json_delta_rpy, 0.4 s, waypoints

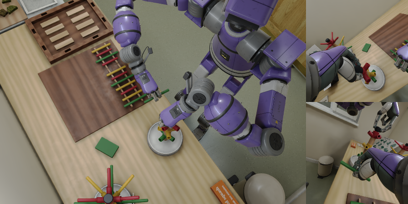R 377 -89 101, -13 36 -93, 35 89 30, 6, tips 15 37 124, 24 58 125, 5 57 125, -10 43 56. L 467 62 261, -17 1 -99, -95 26 16, 23, tips 16 -24 124, 24 -61 125, 7 -63 124, -10 -43 55. Base. Camera 817 237 1266, -32 -25 -92, -72 69 6

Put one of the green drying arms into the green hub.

{"right": {"position": {"x": -29.8, "y": 98.6, "z": 10.0}, "rotation": {"roll": 19.4, "pitch": 0.2, "yaw": 1.8}, "grip": 0.00, "thumb": {"thumb_x": 3.3, "thumb_y": 27.7, "thumb_z": -12.6}, "index": {"index_x": -3.0, "index_y": -12.7, "index_z": -5.4}, "middle": {"middle_x": 0.2, "middle_y": -12.7, "middle_z": -6.9}, "ring": {"ring_x": 0.0, "ring_y": 0.0, "ring_z": -0.1}}, "left": {"position": {"x": -0.7, "y": 0.3, "z": -4.4}, "rotation": {"roll": 0.2, "pitch": 1.0, "yaw": -0.3}, "grip": 0.10, "thumb": {"thumb_x": 1.0, "thumb_y": -28.1, "thumb_z": -9.1}, "index": {"index_x": -2.0, "index_y": 11.3, "index_z": -3.9}, "middle": {"middle_x": -0.7, "middle_y": 11.5, "middle_z": -4.6}, "ring": {"ring_x": 0.0, "ring_y": 0.0, "ring_z": -0.1}}, "base": {"forward": -0.4, "left": -0.2, "turn_left": 0.0}}
